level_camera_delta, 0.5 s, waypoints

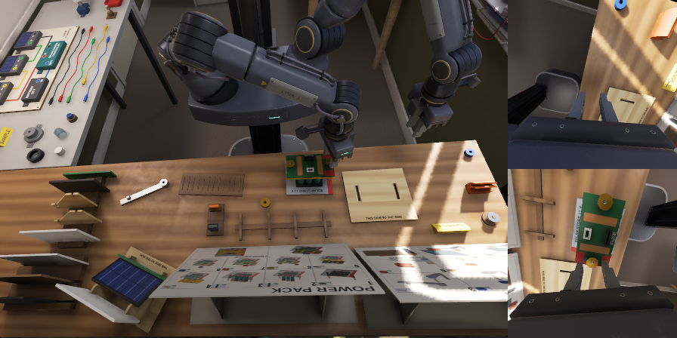R 137 692 413, 0 100 0, -25 0 97, 34. L 374 677 484, 0 100 0, 17 0 -99, 27. Base. Camera 1659, -10 87 49, 99 11 0

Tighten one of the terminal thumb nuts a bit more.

R500523500 L500500500
